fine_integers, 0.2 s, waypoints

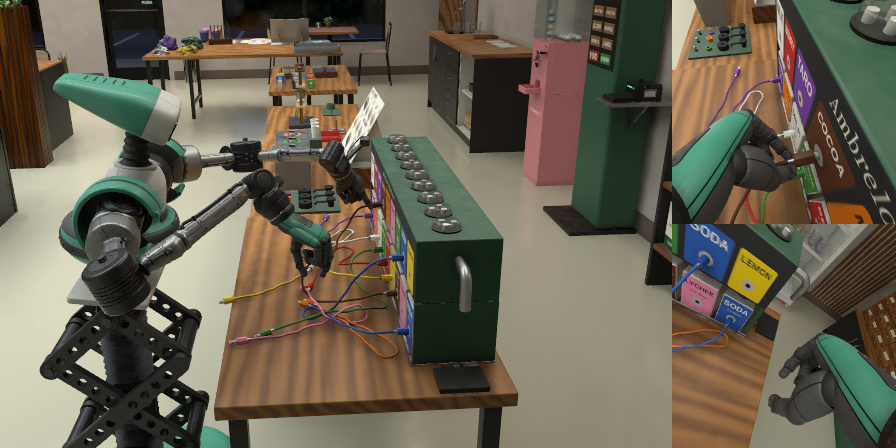R 471 -328 264, 1 0 -100, 98 -18 1, 13, tips 15 27 125, 15 67 125, 6 43 74, -10 40 66, -21 39 59. L 646 260 201, 56 -11 -82, 11 -97 21, 0, tips 14 -36 125, 16 -57 126, 6 -43 74, -10 -40 66, -21 -39 60. Base. Camera 452 -1653 875, 5 93 -36, 100 -6 -2
47117,-32848,26375,24043,20093,94,1283,1513,2711,12463,1526,6652,12532,633,4336,7379,-973,3993,6570,-2112,3933,5940,64614,26004,20068,28354,2507,8503,0,1422,-3600,12527,1626,-5660,12591,594,-4344,7387,-1018,-4013,6584,-2129,-3905,5972,0,0,0

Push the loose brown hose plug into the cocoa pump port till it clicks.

47184,-32818,26416,24203,19936,146,1382,1503,2730,12461,1490,6644,12581,626,4342,7395,-977,3984,6569,-2087,3935,5942,64640,26056,20040,28329,2584,8447,0,1622,-4900,12127,1826,-4460,12191,594,-4344,7287,-1018,-4013,6484,-2129,-3905,5872,7,-12,-2
